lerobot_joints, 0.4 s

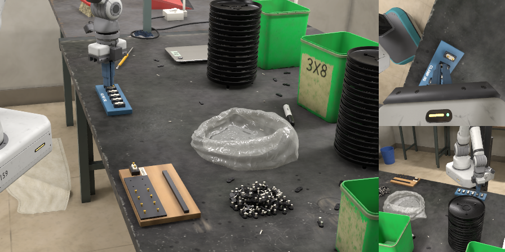R joints -69 21 118 0 41 89, 224 418 806, 0 0 -100, 36 93 0, 4. Torso joints 356. Camera 919 -1003 1385, -27 87 -42, 95 31 3
{"j1.pos": -68.5, "j2.pos": 21.1, "j3.pos": 118.1, "j4.pos": 0.3, "j5.pos": 40.8, "j6.pos": 89.4, "grip.pos": 3, "t1.pos": 355.6}

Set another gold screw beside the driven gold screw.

{"j1.pos": -68.8, "j2.pos": 21.3, "j3.pos": 118.4, "j4.pos": -0.4, "j5.pos": 40.6, "j6.pos": 142.7, "grip.pos": 0, "t1.pos": 355.4}
